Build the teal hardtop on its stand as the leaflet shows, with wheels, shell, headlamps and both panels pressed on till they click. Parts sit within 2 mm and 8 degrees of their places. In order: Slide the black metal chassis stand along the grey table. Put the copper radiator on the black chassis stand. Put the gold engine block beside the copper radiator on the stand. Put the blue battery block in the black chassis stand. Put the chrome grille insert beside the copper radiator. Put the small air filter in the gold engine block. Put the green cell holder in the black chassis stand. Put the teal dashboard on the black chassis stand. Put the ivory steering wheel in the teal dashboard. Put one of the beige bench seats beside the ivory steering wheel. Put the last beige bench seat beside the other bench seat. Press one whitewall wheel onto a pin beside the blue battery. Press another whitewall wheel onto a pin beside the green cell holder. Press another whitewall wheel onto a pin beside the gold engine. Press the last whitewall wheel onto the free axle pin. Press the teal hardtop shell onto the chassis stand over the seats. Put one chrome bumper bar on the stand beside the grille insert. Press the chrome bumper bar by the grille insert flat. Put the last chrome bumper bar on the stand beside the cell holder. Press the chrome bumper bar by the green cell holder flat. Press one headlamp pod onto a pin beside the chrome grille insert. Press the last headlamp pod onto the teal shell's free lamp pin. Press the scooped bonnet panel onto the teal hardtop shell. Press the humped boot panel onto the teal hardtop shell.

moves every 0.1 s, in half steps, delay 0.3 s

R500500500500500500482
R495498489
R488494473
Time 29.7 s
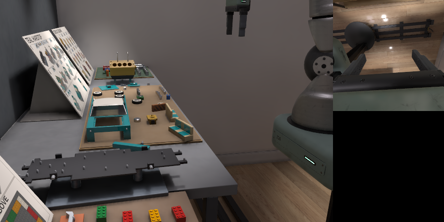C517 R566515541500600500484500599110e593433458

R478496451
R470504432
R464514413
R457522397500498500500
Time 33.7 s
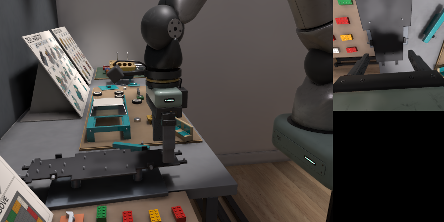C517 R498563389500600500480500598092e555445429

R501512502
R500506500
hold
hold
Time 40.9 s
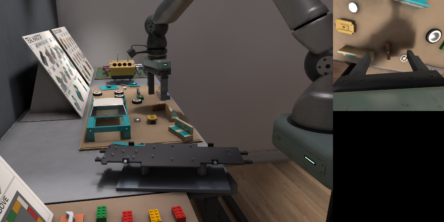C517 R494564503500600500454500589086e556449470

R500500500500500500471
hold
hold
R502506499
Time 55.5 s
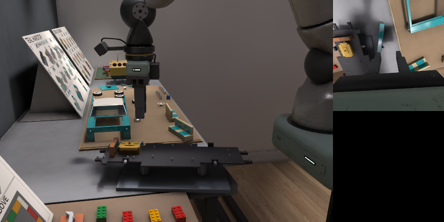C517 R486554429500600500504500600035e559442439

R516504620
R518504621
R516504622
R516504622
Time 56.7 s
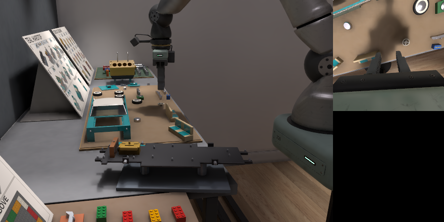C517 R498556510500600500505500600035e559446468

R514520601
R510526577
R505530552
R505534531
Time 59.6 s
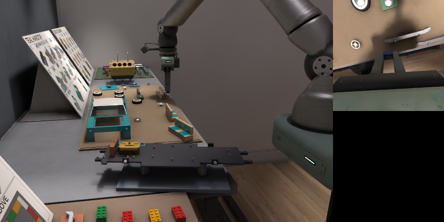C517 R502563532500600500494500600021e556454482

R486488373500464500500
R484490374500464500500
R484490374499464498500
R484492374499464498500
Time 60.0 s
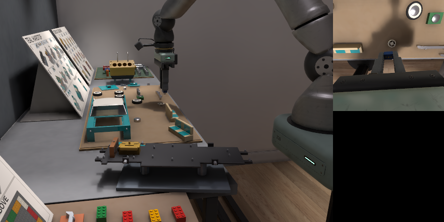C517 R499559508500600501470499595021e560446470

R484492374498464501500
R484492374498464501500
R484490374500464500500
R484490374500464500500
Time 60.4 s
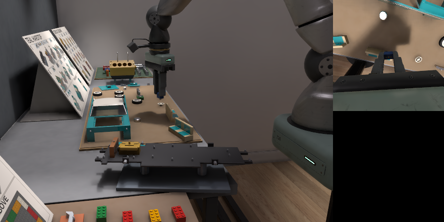C517 R495557480500600501444500583021e563442459

R484490374499464498500
R484492374499464498500
R484492374498464501500
R484490374498464501500
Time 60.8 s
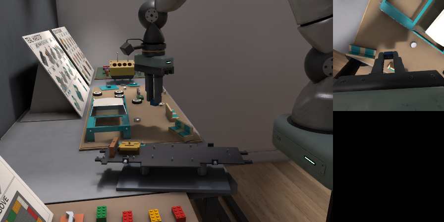C517 R491555452500600501423500564021e562441451

R484490374500464500500
R483492372500464500500
R483492372498464501500e467520471
R483496376498464501500
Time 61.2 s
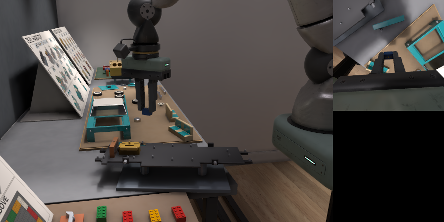C517 R487553424500600501409500541021e559442443

R484500385500466500500
R489506400500472500500
R492516427500480500500
R494528461498488501500
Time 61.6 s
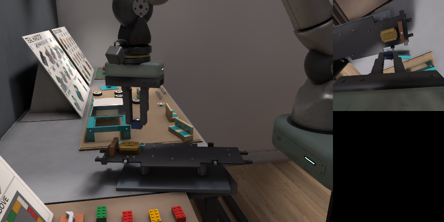C517 R483552393500600501401500512021e551448435

R499534487
R500522500
R500508500
hold
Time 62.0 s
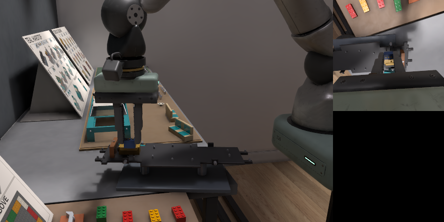C517 R482558386500600500400500504021e545452431

hold
R501498502
hold
R503502501
R502510499
R500512500
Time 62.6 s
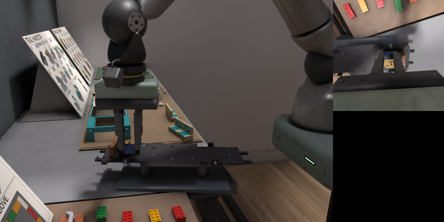C517 R483558386500600500400500504021e545452431

R500510500
R500508500
R500510500
R500510500
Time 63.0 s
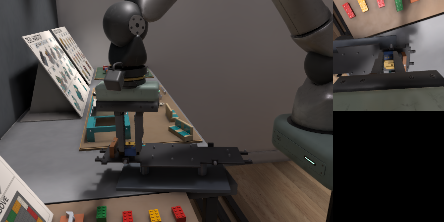C517 R483560386500600500400500504021e544453431

R500506500
hold
hold
R500504500500500500510
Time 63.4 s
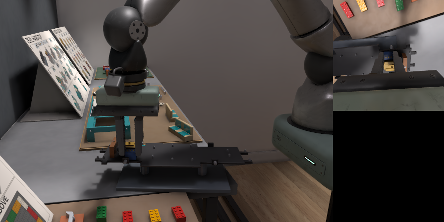C517 R483562386500600500400500504021e544453430

R500504500500500500506
R500502500
hold
R500486500
R500466500
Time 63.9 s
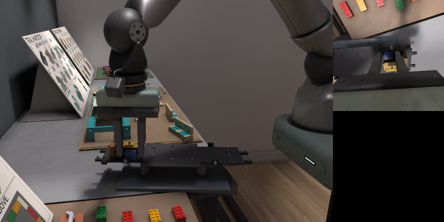C517 R483563386500600500400500504027e544454430

R499448512500504500500
R497438534500508500500
R496446565500516500500
R494468601500524500500
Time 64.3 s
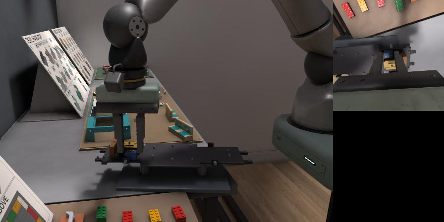C517 R483558386500600500400500505027e547451431

R493490623499528498500
R493502632499528498500
R492506630502528499500
R492508630502528499500
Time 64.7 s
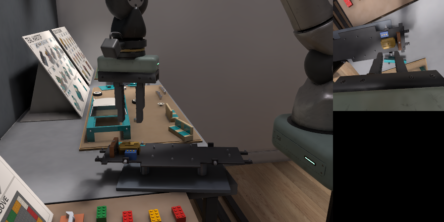C517 R482548404500600500402500519027e554445440

R492510630500528500500
R492510630500530500500
R492508630500530500500
R492508630501528502500
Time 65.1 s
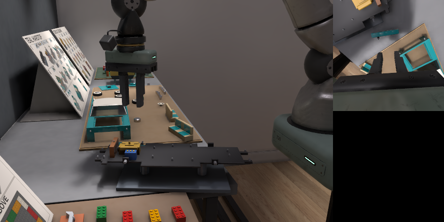C517 R480550433500600500408500540027e556444449

R492510630503528501500
R492510630502528499500
R492510630500528500500
R492510630500528500500
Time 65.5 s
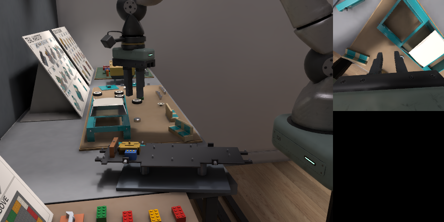C517 R479551462500600500419500559027e555446458

R492510630500530500500
R491510629500530500500
R493508628503528501500
R492510630503528501500
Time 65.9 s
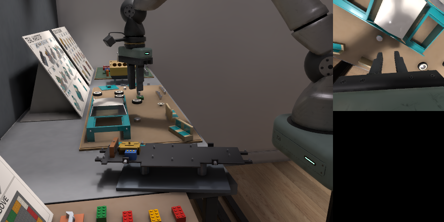C517 R477554491500600500434500575027e551452469

R492510630500528500500
R492510630500528500500
R493512628501528502500
R491518624501528502500
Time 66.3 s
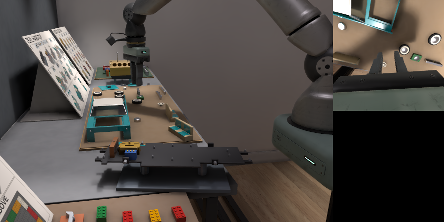C517 R475556520500600500453500588027e546462481

R494526610500526500500
R495532588502520499500
R495534559503514501500
R497536534501510502500
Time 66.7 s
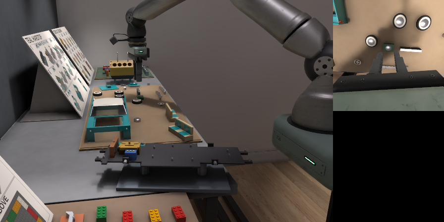C517 R474559548500600500473500596027e541479495

R499528518
hold
hold
R500500500
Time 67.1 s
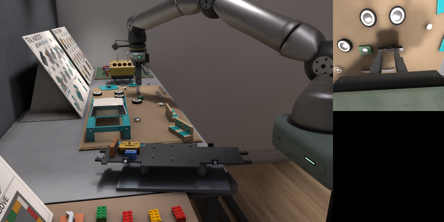C517 R473567560500600500483500599027e539489501

hold
R500500500500502500540
R499500498500502500540
R499500498500500500540
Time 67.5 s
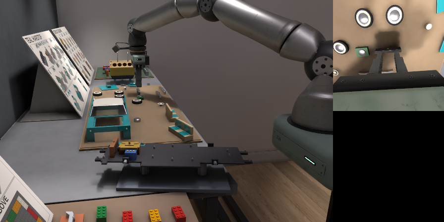C517 R473567560500600500483500598027e539489501

R500500500500500500514
hold
hold
R500508500
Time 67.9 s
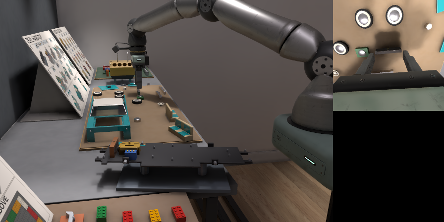C517 R473567560500600500483500599081e539489501

R501522497
R501530497
R499526498
R500520500
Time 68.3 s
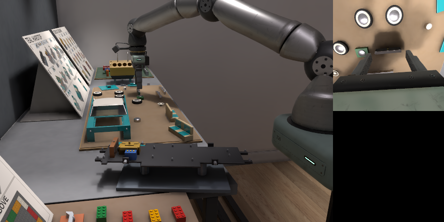C517 R473569560500600500484500599081e538490501

R500516500
R500510500
hold
hold
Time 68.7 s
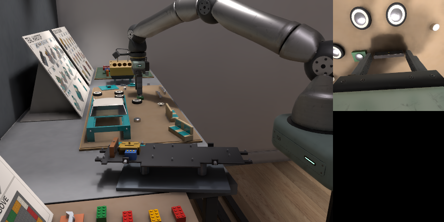C517 R473574560500600500484500599081e538492501

R500500500500500500460
R500500500500500500460
R500500500500500500490
R500498500500500500490
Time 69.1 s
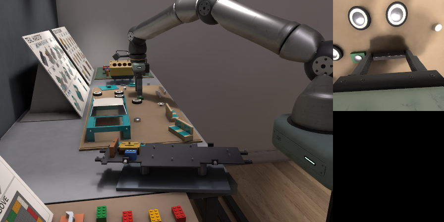C517 R473575560500600500484500599075e538492501

R500496500500500500490
R500478500
R499456498500498500500
R500436485500486500500
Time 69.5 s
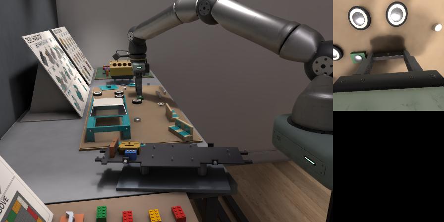C517 R473575560500600500484500599069e538492501

R500428465499470498500
R498432431500454500500
R496446397500442500500
R499464378500436500500
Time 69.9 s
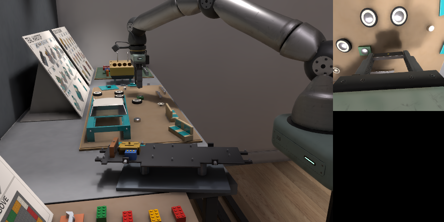C517 R473562556500600500472500596069e540484498

R499482374499436498500
R498492372499438498500
R496496371499438498500
R498496372500436500500
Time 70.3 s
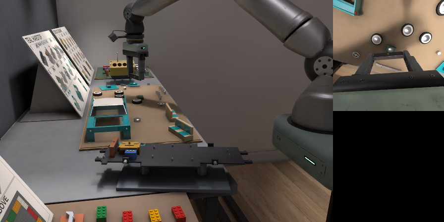C517 R472554531500600500432500573069e545465486

R498496370500436500500
R498496370499438498500
R496498373499438498500
R496498373498436501500e509482472
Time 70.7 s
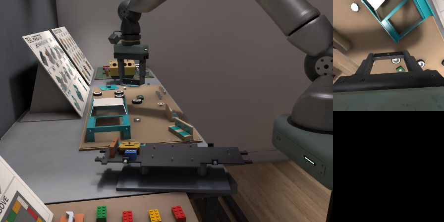C517 R472553502500600501405499532069e549456475

R498496372498438501500e506486473
R498496372499438498500
R498496370499436498500
R496498373500438500500
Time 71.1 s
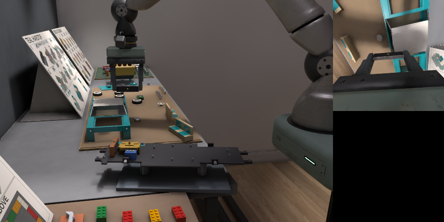C517 R471552473500600500401500484069e551451468

R496496373498438501500
R498498370498436501500
R498498372500436500500
R498498372499438498500
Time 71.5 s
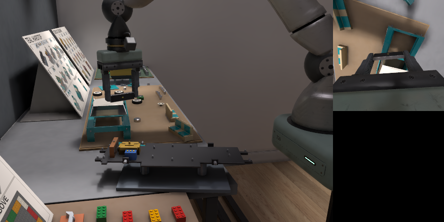C517 R470551445500600500421500439069e549451460

R496498373499438498500
R497500374500438500500
R497506379498442501500
R498518407498456501500
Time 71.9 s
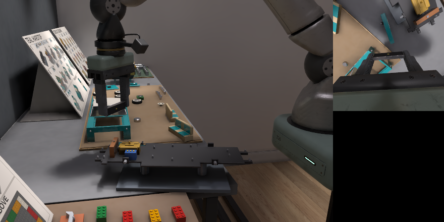C517 R470551416501600501459501409069e543454452

R498530435498470501500
R499536468500484500500
R500536491500494500500
R500524500
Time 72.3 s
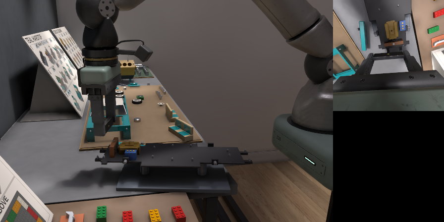C517 R469555395500600500493500400069e535460445

hold
hold
hold
R503504501
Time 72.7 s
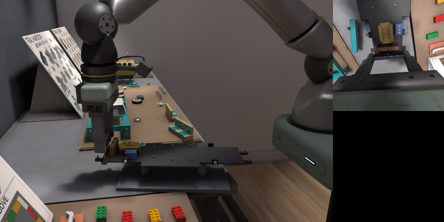C517 R469560394500600500496500400069e533463444

R503508503
R502510504
R501510502500502500500
R500510500
R499510498
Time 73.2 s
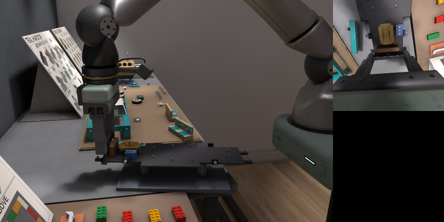C517 R469561394500600500496500400069e533463444

R500508500
R500506500
R500504500
hold
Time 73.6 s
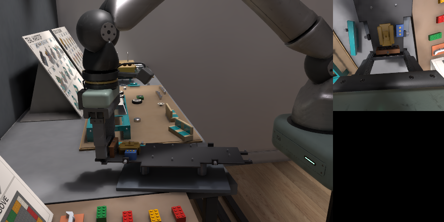C517 R469563394500600500495500400069e532463444

hold
R500502500500500500510
R500502500500500500505
hold
hold
